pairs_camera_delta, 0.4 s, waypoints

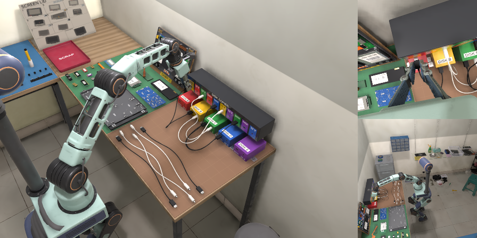R 39 -168 1554, 29 53 80, 60 55 -58, 16. Base. Camera 1082, -1 -72 -69

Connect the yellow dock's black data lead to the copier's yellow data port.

position x=+11 y=-6 z=+6 grip=-16
